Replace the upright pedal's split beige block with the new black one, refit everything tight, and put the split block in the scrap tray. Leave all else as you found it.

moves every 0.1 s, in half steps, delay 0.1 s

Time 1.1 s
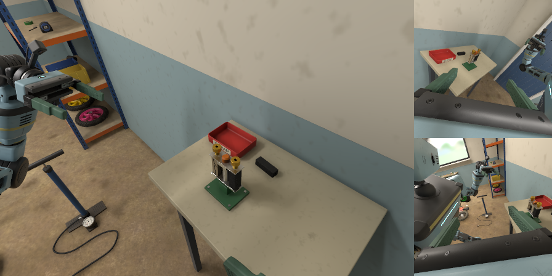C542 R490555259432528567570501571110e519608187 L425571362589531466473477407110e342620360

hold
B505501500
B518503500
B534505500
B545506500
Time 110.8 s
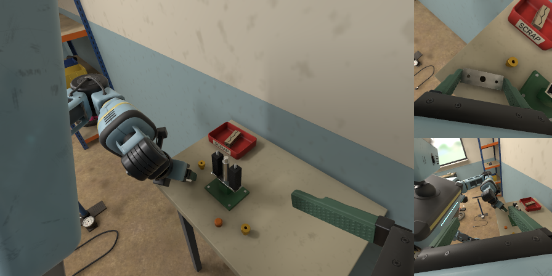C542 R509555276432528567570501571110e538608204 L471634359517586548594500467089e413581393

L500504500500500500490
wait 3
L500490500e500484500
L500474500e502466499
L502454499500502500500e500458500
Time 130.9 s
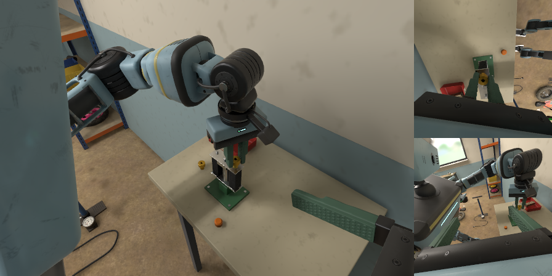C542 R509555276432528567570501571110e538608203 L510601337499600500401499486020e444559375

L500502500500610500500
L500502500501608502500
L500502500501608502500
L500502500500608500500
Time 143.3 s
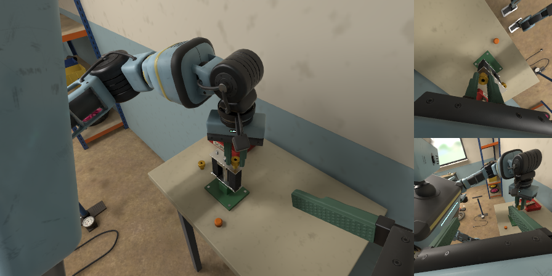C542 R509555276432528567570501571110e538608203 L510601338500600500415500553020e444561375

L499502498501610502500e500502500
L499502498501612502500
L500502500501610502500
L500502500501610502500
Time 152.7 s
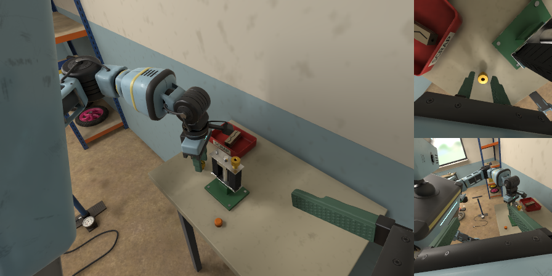C542 R509555276432528567570501571110e538608203 L487634365500600500467500405037e415568392

hold
hold
L500500500500500500464
hold
hold
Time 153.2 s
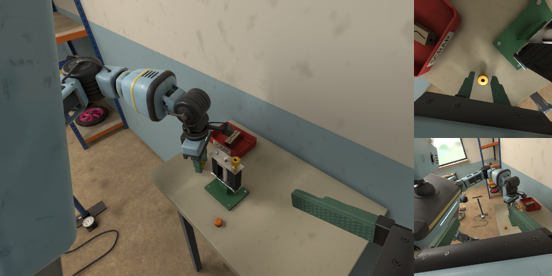C542 R509555276432528567570501571110e538608203 L487634365500600500467500405030e415568392

hold
hold
hold
L500486500
L500470500500498500500
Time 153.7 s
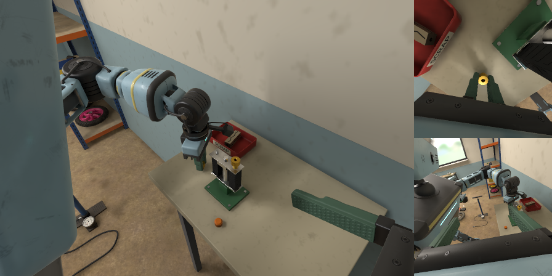C542 R509555276432528567570501571110e538608203 L487634365500600500467500405020e415568392

L501456497500488500500
L504448495500474500500
L506448491500446500500
L508452490500420500500e507472493
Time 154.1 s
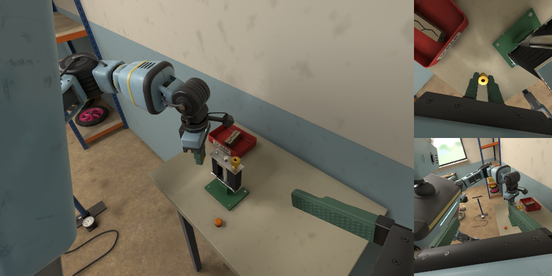C542 R509555276432528567570501571110e538608203 L488622364501600500490500401020e415563391

L509452487498408501500e512466490
L510448486497404499500e510464489
L511446488499402498500
L509450487500404500500
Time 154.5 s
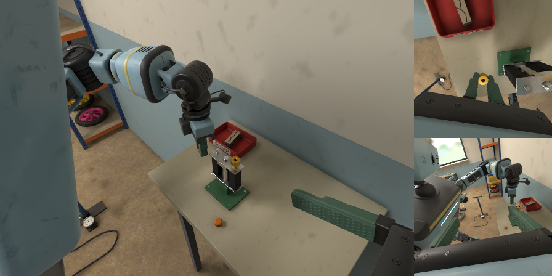C542 R509555276432528567570501571110e538608203 L490611361500600500558500418020e417556389

L512450485500404500500
L512452485498404501500
L513456483497406499500e513464483
L514458481499404498500e513460480
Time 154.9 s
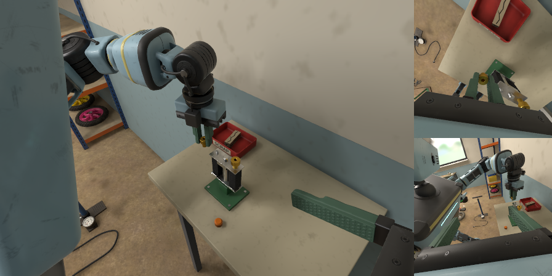C542 R509555276432528567570501571110e538608203 L493602359500600500595500468020e420549386

L517462478500402500500
L522470474498406501500
L524484471498410501500
L524496471500418500500
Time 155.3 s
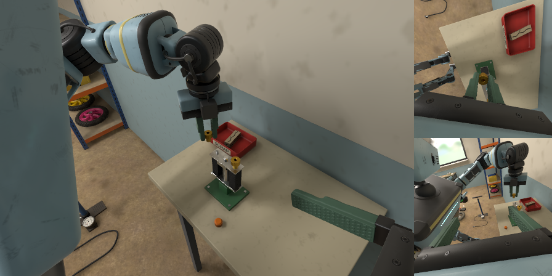C542 R509555276432528567570501571110e538608203 L497594353499600499592501540020e425543381

L518504479500448500500
L510510489500478500500
L503514498499494498500
L502512499
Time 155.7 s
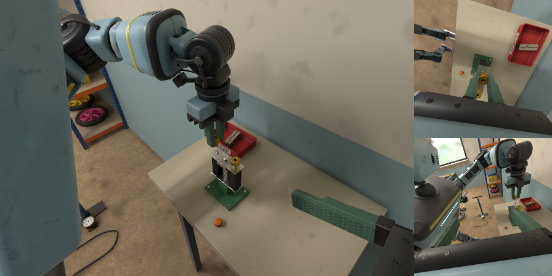C542 R509555276432528567570501571110e538608203 L500596349499600500574501567020e428542379

L500506500500500500500
L500502500
hold
hold
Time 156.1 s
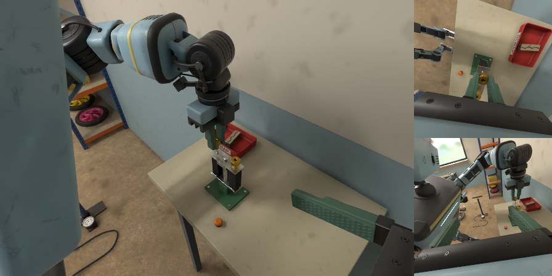C542 R509555276432528567570501571110e538608203 L500597349500600499574501567020e428542379

hold
L502504499
L501510497
L501514497
L500512500
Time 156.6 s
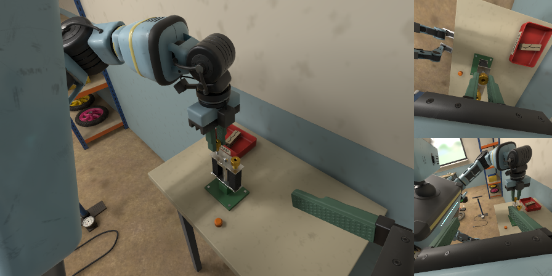C542 R509555276432528567570501571110e538608203 L500599349500600499574501567020e429543379

L500512500e498500501
L500510500e499496498
L500506500
hold
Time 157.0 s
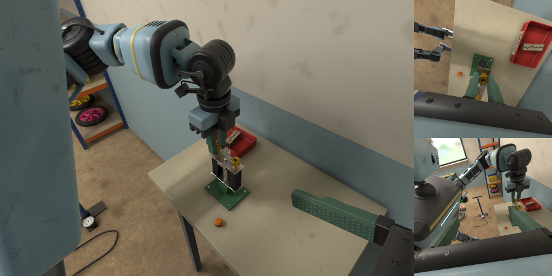C542 R509555276432528567570501571110e538608203 L500601349500600499574501567020e429543379

hold
L498502501500544500500
L498502501501590502500
L498502501501608502500
L498502501500608500500
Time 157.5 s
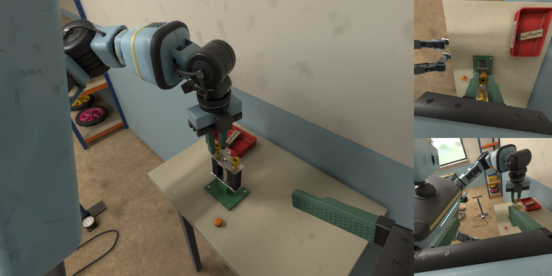C542 R509555276432528567570501571110e538608203 L500601349499600499596501529020e429546380

L498502501502608499500e502514506
L500502500502608499500
L500502500500610500500
L501502502500608500500
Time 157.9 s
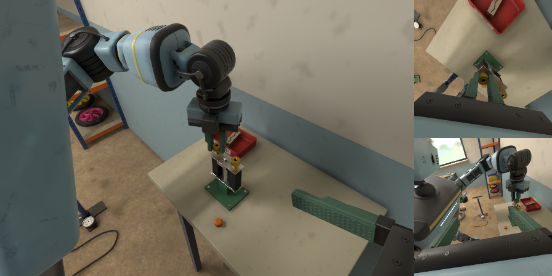C542 R509555276432528567570501571110e538608203 L500601349499600499587500450020e430550382

L501502502502608499500
L501502502502608499500e499508503
L501502502500610500500
L501502502500610500500
